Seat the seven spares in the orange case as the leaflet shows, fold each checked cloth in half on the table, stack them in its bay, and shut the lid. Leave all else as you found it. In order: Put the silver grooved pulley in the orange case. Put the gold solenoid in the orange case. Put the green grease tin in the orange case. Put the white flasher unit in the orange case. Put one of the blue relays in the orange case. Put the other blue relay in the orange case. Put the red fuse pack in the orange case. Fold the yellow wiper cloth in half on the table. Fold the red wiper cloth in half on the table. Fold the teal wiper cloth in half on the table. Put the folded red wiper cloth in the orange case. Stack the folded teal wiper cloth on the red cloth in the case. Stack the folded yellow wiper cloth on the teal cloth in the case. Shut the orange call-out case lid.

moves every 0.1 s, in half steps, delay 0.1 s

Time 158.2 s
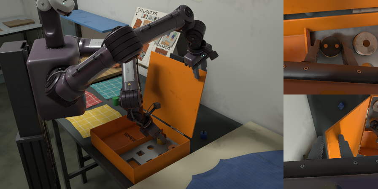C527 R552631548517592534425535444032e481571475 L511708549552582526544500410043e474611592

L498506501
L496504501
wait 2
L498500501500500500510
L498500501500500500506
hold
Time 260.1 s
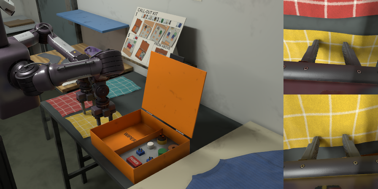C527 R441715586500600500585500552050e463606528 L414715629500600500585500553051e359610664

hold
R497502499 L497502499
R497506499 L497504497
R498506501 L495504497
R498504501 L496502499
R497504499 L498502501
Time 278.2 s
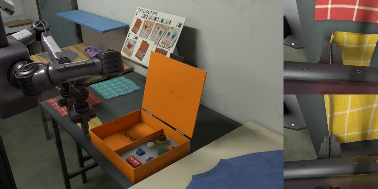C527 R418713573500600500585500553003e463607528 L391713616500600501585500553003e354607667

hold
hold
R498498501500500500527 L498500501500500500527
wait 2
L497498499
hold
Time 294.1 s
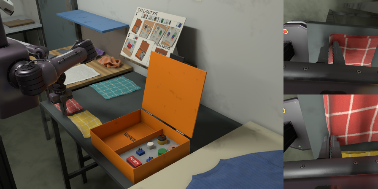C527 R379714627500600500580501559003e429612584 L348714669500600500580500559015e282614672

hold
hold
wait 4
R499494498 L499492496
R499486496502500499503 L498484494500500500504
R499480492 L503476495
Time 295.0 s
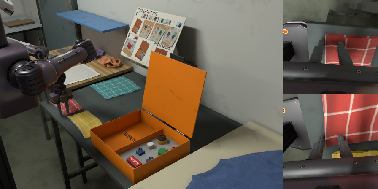C527 R379714627499600500580501559031e429611584 L348714669500600500580500559030e281614672

R501478489500500500504 L511472494
R504478486 L528476495
R509480484 L546482499500502500500
R520484478 L566490503
R528486472500502500504 L582494504500504500496
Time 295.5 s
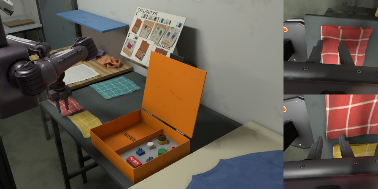C527 R380708625500600500580500560035e432608582 L354708669500600500581500559034e286612674

R535488465 L590496504500504500500
R538490462 L594496504500504500494
R542490461 L594498504e598488509
R545492458499502498503 L594500504502502499500
R545492458 L593498507502504499500
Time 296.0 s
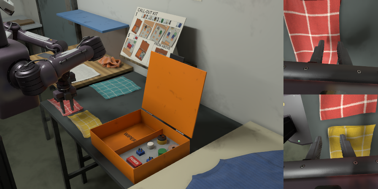C527 R390705616500600500581500559039e441606573 L378707670499600499583501556028e312609679

R545492458 L595496506499504498496
R547492457 L595498506
R545492458500502500503 L594498504502502499500
R545492458 L590500506502504499500
R545492458e529486448 L588500504500504500496
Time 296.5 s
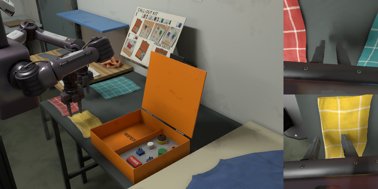C527 R402704605500600500582500558045e451603560 L405707672500600500584501554024e337609675

R545492458e525484447 L581504502
R545494459500502500503 L573508503501502497500
R545494459 L558514502
R545492459 L549516501
R545492458 L540520499
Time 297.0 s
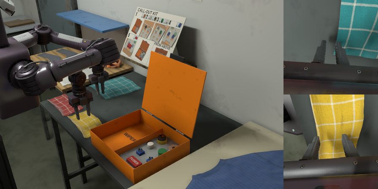C527 R415702593500600500582500557048e458600544 L426710673500600499585500552020e357613665

R544492460 L536520501
R532494468 L527516499
R522496478499502498503 L519512500
R509496489
L500500500
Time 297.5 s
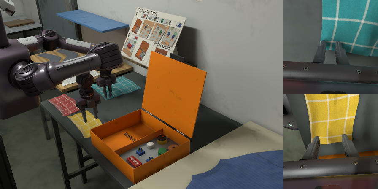C527 R425700584500600500583500556048e461599529 L436715673500600500585500552020e367618657

hold
hold
hold
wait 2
L496498499
R498498501 L492498501
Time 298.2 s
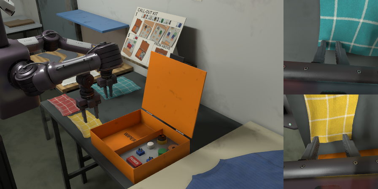C527 R425700584500600500583500556051e461599529 L436715673500600500585500552020e368618656

hold
hold
R498500501
hold
hold
L497504497
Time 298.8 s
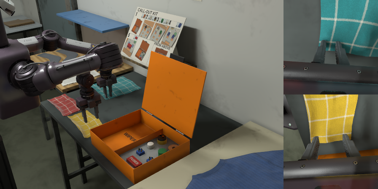C527 R425700584500600500583500556051e461599529 L436715673500600500585500552020e367618657

L497506497
L496504499
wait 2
L496500499
hold
L495502497
L496502493
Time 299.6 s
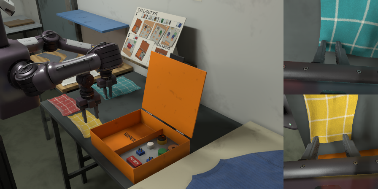C527 R425700584500600500583500556051e461599529 L436716673500600500585500552020e367619656

L493502485
L491502473
L490502463
R497498499 L488502458
L489502453
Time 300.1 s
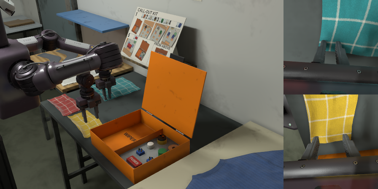C527 R425700584500600500583500556051e461599529 L434716668500600500585499552020e366618658

L489502453
L489504455
L489504453
L488504451
L489504453
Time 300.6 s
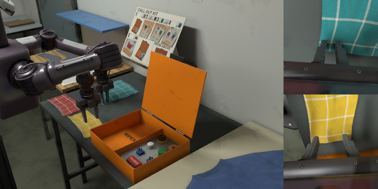C527 R425700584501600500583500556051e461599529 L432716657501600501585499552020e363618660

L489504453
L486504452
L486504452
L489504453
L488504451
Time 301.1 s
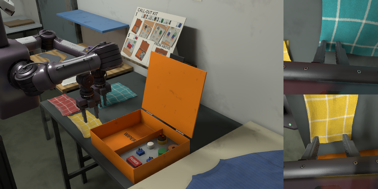C527 R425700584501600500583500556051e461599529 L430716647500600501585499552020e363618661

L488504451
L489504453
L489504455
L489504460
L491504467
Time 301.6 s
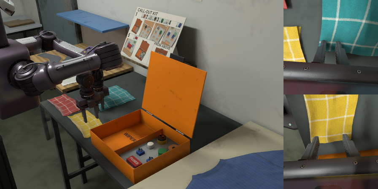C527 R425700584500600500583500556051e461599529 L428716636501600501585499552020e363619660

L492504475
L494504483
hold
L496504493
hold
R498498501 L496502493498500501503
R507500508 L494498496498500501503
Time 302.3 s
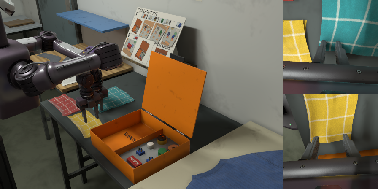C527 R425700584500600500583500556051e461599529 L427716633500600500585499552020e364620660

R517502520 L496490499498500501505e504488499
R525504532 L496482512e499480503
R532504538 L494478521500500500504
R535506541 L491480535
R535506541501502502500 L490484546500500500505
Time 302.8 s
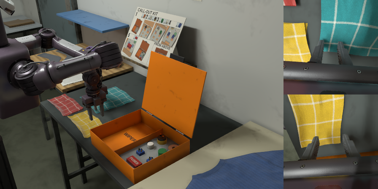C527 R432701591500600500583500556051e461599532 L426713635500600500585500552029e363616661

R532506544 L489488556
R527506548 L486492566500500500505
R522508554 L484494573
R517510558 L486494577500500500505
R511510559 L486494577
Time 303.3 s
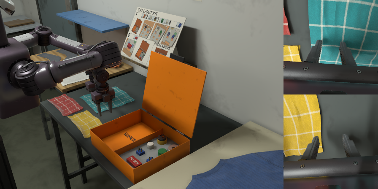C527 R440704605499600500583501555051e460601540 L423710653500600500585500552044e356614666

R508510563 L486496577500498500505
R508512563501502497500e474510561 L486496572
R508512563 L487498570e498494501
R508510563 L490502565
R508512561 L494506559
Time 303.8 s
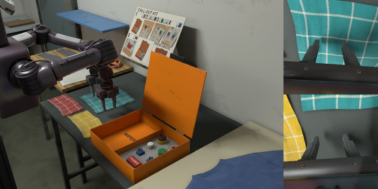C527 R444707622500600500584500555051e454604555 L421710674500600499585501553049e352613669

R510512560500500500500 L495510554
R510510562 L496510550
R508510563500502500500 L496508537
R507512559 L499506523
R507508546502500499500 L499502511
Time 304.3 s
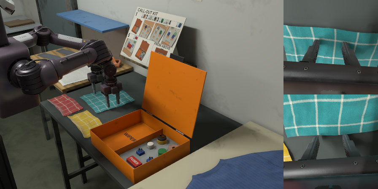C527 R447711640500600499584501554051e444609570 L420713687500600499585501553049e354614668

R504504530
R502500512
R500500500
hold
hold
hold
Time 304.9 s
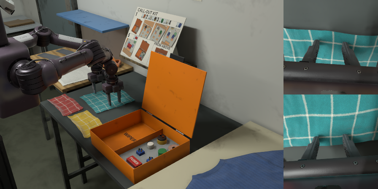C527 R448712646500600500584500554051e438612577 L420713688500600499585501553049e354615667

hold
R500498494 L499498496
L500498494
R500498494
hold
hold
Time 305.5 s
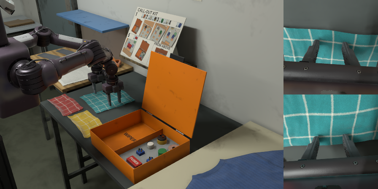C527 R448712646500600500584500554051e438612577 L421713688500600499585501553049e354615667

hold
R501502496500502500500 L498502501
R501506496 L499506503
R499512496500502500500 L501508502500502500500
R499514496500504500500 L503510501
R501510496 L501508502502502499500
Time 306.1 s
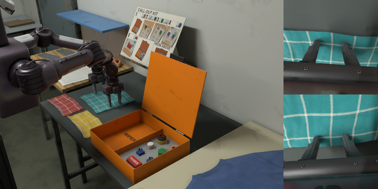C527 R448714645500600500585500553051e438613577 L421715689500600499585501552049e355616667

R501506496 L498506501
hold
hold
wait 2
R499500496 L499500498
R499504496 L499502498
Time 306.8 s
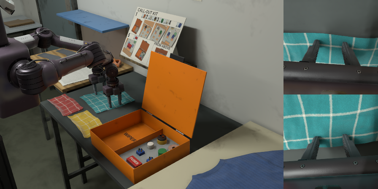C527 R448716645500600500586500552051e438615577 L421716690500600500586500552049e356617666

R499506496
R499504496
R499506496 L499504498
hold
hold
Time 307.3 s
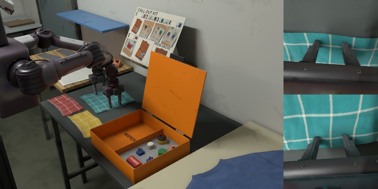C527 R448716645500600500586500552051e437615577 L421716690500600500585500552049e356617666

R499506496500500500490 L497504499500500500490
R499506496500500500490 L497504499500500500490
R499504496500500500490 L499504498500500500490
hold
R499506496500502500490 L497502497500500500490
R499504496500502500490 L497504497500500500490
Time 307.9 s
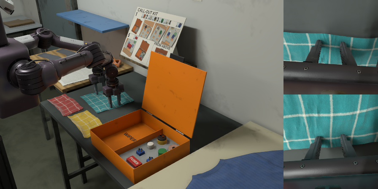C527 R448716645500600500586500552041e437615578 L421716690500600500585500552039e357617666

R499504496500500500490 L497504497500500500490
R501504496500500500490 L497502497
R501504496500500500490 L499502496500500500490
R499504496500500500490 L499502496500500500490
R499504496500500500491 L499504496500500500490
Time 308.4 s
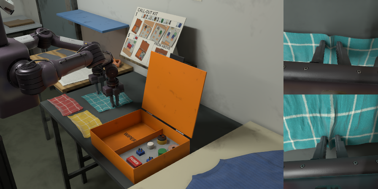C527 R448716645500600500586500551018e437615578 L421716690500600500585500552023e356617666

R499504496500500500493 L499502496500500500490
L497502497500500500493
L499504496500502500495
L499504498
L499502498500500500500
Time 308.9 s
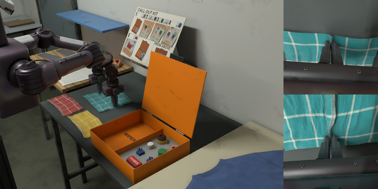C527 R448716645500600500586500551004e437615578 L421716690500600500586500552003e356617666

R501504496500500500495
hold
L499504498
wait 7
L499502498
hold
hold
L499504498
hold
hold
hold
hold
L499502498
hold
L499504498
hold
hold
hold
hold
hold
L499502498
hold
hold
L499504498
hold
hold
hold
hold
hold
hold
R503492495500498500500 L501492496
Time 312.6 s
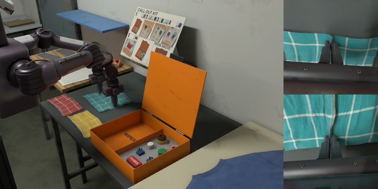C527 R448716645500600500586500551003e437615578 L421716690500600500585500552003e357618666

R504482494 L503482495
R506468494 L504468494
R504456492 L504456492
R503452491 L504452492
R505454490 L504454492
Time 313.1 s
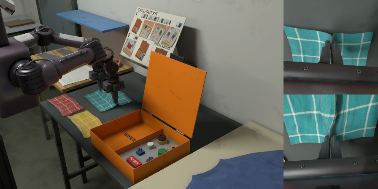C527 R449709645500600500585500552003e439611576 L423709689500600500586500552003e356614666

R509456491 L506456492
R511458490 L509458489
R514460485 L514460485
R516462478 L516460480
R519464475 L520462477500502500500e528476476
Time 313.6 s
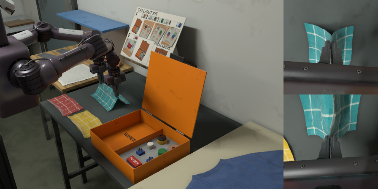C527 R452698642500600500585500552003e442604572 L426698687500600500586500552003e356608666

R521464474 L523464475
R523464473500502500500 L523464473
R524466471 L523466473
R523476467 L524474471500502500500e535482467
R525480466500502500500 L527480468
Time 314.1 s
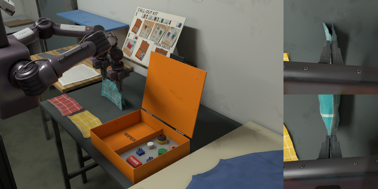C527 R459688635500600500586500551003e446598565 L432688680500600500586500551003e361603661

R527486461 L527486461
R530492458 L528492459500502500500
R530496458 L530496458
R530498456500502500500 L530498458
R528500457 L527500459
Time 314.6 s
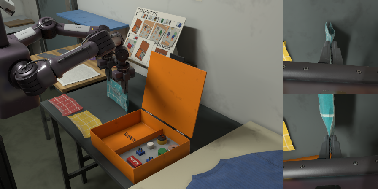C527 R467686625500600500586500550003e452595555 L441686670500600500587500550003e369600653

R522502459 L522502459
R515504461 L515506461500502500500
R509508463500502500500 L507510464
R501514466 L497514465
R492518469 L491518467
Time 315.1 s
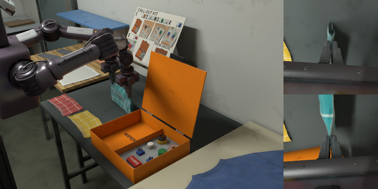C527 R472688614500600501587500549003e456595545 L446688659499600500587500549003e374602647

R487520473 L485520473
R484520476 L480522477
R478522478 L476524479
R475524481 L473524482
R473526484 L473524484
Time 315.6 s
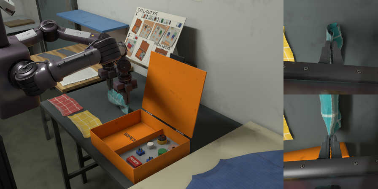C527 R468694608500600500587500549003e459597539 L442694653500600500587500549003e371604651

R472526484 L473526484
R473526484 L472526484
R473524484 L472526484
R473526484 L474526485
R474526485 L474526485
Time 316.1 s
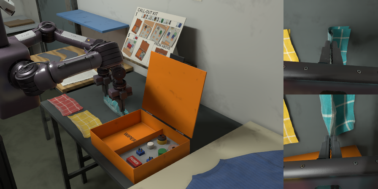C527 R461701603500600500587500549003e461600536 L436701648500600500587500549003e366607657

R476524485 L474526485
R476524485 L474526485
R474526485 L474524485e494508506
R477526487 L474524485
R476524485 L474524485
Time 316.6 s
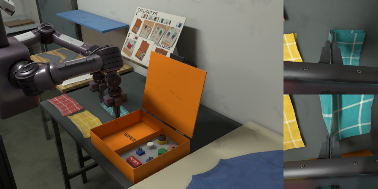C527 R455709600500600500587500549003e462604534 L429709645500600500587500549003e363610660

R477524487 L477526487
R480518490 L480520490
R485512492 L485512492
R492506496 L492506496
hold
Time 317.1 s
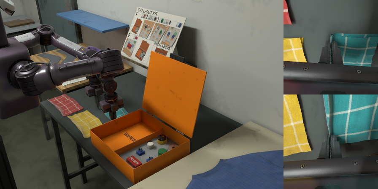C527 R450714597500600501587500549003e462607534 L424714642500600500587500549003e361612662

hold
R497498499
hold
hold
R498498501 L496498501
R497498503
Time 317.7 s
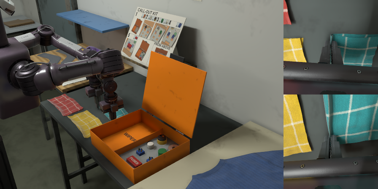C527 R450714597500600500587500549003e462607534 L425714642500600500587500549003e361613662

hold
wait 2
R497498499500500500528 L498500501500500500527
hold
hold
L497498499
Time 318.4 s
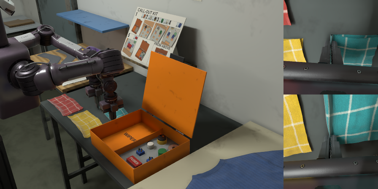C527 R450714597500600500587500549003e462607534 L425714642500600500587500549003e361613662

hold
hold
hold
hold
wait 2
R497490499500500500504 L496490499499500498504
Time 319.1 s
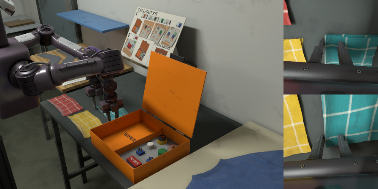C527 R450714597500600500587500549031e462607534 L425714642500600500587500549030e361612662

R495482497 L495482497499498498500
R489474497e496482506 L491474497
R483470499e496480506 L483468499
R473470507499498498500 L470470506
R458476512 L455478511500498500500
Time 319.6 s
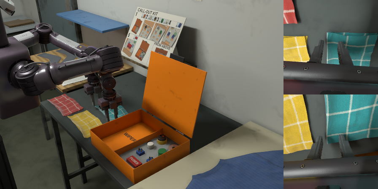C527 R448709597500600500587500549035e462603534 L423709642500600500587500549030e358610664

R440484522500496500500 L437486519
R427490529 L422490524500496500500
R418494532500496500500 L412494527500496500500e425488534
R414496533500496500500 L407496531500496500500
R412496534500496500500 L407496531500496500500
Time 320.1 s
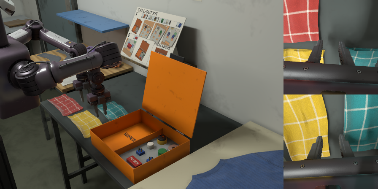C527 R432705604500600500585500552035e459603543 L405705648501600500586499552034e342606673

R415496535500496500500 L408496529500494500500
R415496535500494500500 L406496529
R414496533 L406496529501496502500
R416496532500496500500 L408496529501496502500e411498500
R420498531500496500500 L414498527500496500500
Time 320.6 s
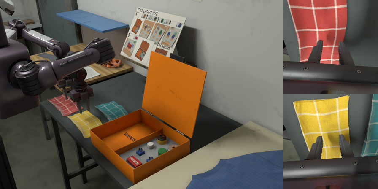C527 R409705614500600500583500555035e450605562 L380705657501600500583499555034e315606679

R425502527501496502500 L422500524500496500500
R432504525501496502500 L425504523501496502500
R440508522 L437508519
R448512520502498499500 L444512517501498502500
R453514518 L449514517
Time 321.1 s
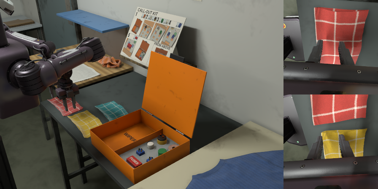C527 R389706623500600500581500558035e438608576 L359706664501600500581499558034e292609676

R457514516500498500500 L454514515500498500500
R466512511 L463512510
R477508506 L475508506
R490504501
L497500499
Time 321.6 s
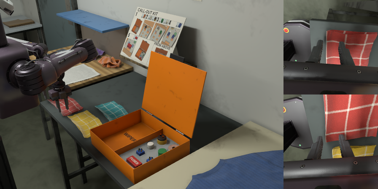C527 R378709627500600500581500559035e430611583 L348709669501600500581500559034e280613671

hold
R499498498
hold
hold
L501498497
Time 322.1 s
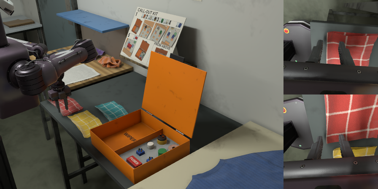C527 R378710627500600500581500559035e429611583 L347710669500600500581500559034e279613671

R503500497 L503496497
hold
hold
hold
R499502498 L501504497
R499506498 L501508497
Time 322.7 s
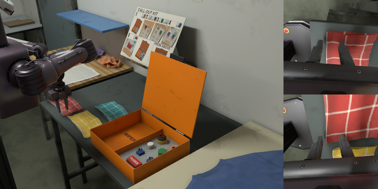C527 R378710627500600500581500559035e430611583 L348709669500600500581500559034e280613671

R499512498 L501512497
R497514499 L501514496
R497516499 L501516496
R499516498 L501516497
R499512498 L501512497
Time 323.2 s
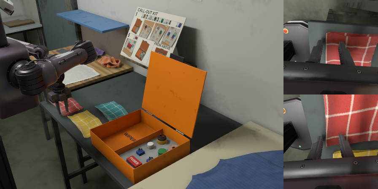C527 R378713628500600500581500559035e429613584 L348713669500600500581500559034e281613672

R499508498 L501506497
hold
L499500498
R499498498
hold
hold
